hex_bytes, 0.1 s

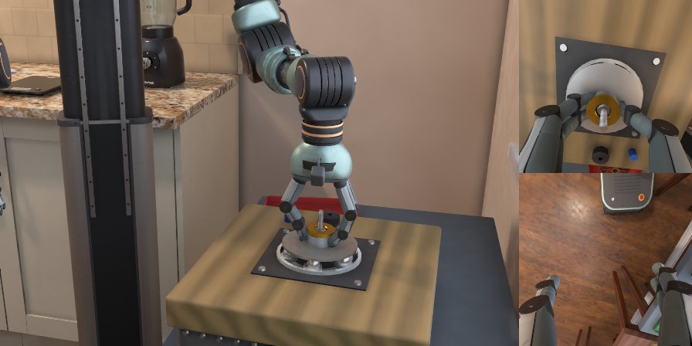R -444 355 866, 0 100 0, 99 0 17, 126, tips 0 -75 146, 12 74 147, -12 74 147. L 94 419 928, 1 100 0, -98 1 21, 27, tips 0 22 145, 12 -22 146, -12 -22 146. Base. Camera 561, 0 33 94, 100 -1 0

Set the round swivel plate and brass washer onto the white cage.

8008008008008008000008008008008008008008008008008037FD803800800800E65800800800800800800800800800800800800
